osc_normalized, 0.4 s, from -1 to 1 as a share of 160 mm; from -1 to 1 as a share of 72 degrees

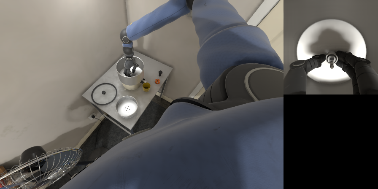R 726 -321 130, 0 0 -100, -33 95 0, 29, tips 0 -26 176, 15 25 178, -15 26 178. Base. Camera 113 -42 934, 41 -26 -88, -54 -84 0

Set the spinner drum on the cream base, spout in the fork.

[-0.002, -0.001, -0.009, 0.000, 0.000, 0.000, 0.61, 0.000, -0.148, 0.052, 0.000, 0.112, 0.034, 0.000, 0.122, 0.040, 0.000, 0.000, 0.000]
